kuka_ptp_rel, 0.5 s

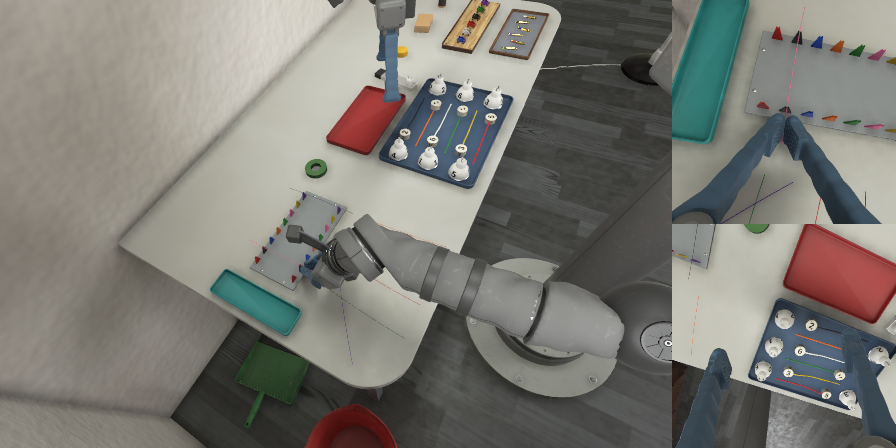R joints 86 56 -76 102 134 -126 97, 521 -320 240, 0 0 -100, -13 -99 0, 124. L joints 60 5 -60 50 67 -62 17, 759 -21 31, 46 -35 -82, -60 -80 0, 0. Camera 676 312 688, 1 -55 -84, -98 16 -12

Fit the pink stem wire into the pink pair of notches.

L: PTP_REL {A1 -0.76, A2 0.07, A3 -1.30, A4 10.17, A5 -3.08, A6 -6.67, A7 12.00}
L: GRIP(0.2)
